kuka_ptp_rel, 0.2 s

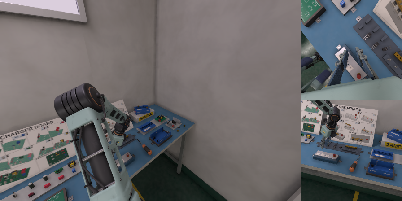R joints 15 40 -37 107 57 57 47, 445 -253 939, 25 27 -93, 73 -68 0, 29. Torso joints 399. Base. Camera -34 56 1569, 46 -78 -42, -86 -50 0

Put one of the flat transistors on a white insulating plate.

PTP_REL {A1 -3.66, A2 0.56, A3 -0.37, A4 0.37, A5 8.60, A6 -7.10, A7 15.94}
